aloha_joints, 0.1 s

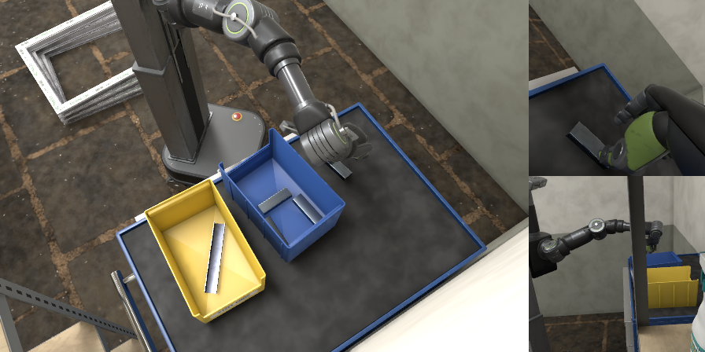R joints 115 20 -60 43 -101 97 68, 516 -402 71, -2 -2 -100, 53 85 -2, 23, tips 16 24 113, 18 75 113, 7 50 71, -12 46 63, -26 44 58. Torso joints 783. Camera 473 -899 908, -12 43 -90, 97 24 -1
[1.999, 0.350, -1.042, 0.754, -1.764, 1.698, 1.191, 0.27, 0.016, 0.024, 0.113, 0.018, 0.075, 0.113, 0.007, 0.050, 0.071, -0.012, 0.046, 0.063, -0.026, 0.044, 0.058, 0.783]

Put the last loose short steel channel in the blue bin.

[1.990, 0.348, -1.037, 0.763, -1.760, 1.688, 1.182, 0.27, 0.016, 0.023, 0.113, 0.018, 0.076, 0.114, 0.007, 0.050, 0.071, -0.012, 0.046, 0.063, -0.026, 0.043, 0.057, 0.783]
